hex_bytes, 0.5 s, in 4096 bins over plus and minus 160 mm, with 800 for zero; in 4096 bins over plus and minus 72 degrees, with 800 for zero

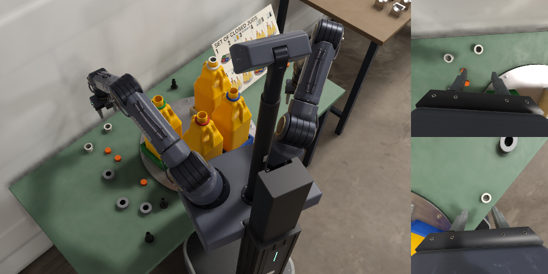R 400 1496 1266, 0 100 -1, 99 0 -12, 56. L -426 1455 1177, -5 100 6, 81 0 59, 56. Base. Camera 1620, 0 81 58, 100 0 0

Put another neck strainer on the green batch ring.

7F08FE9B58008008007E59B87C4BBF8008257AC7D1800800800
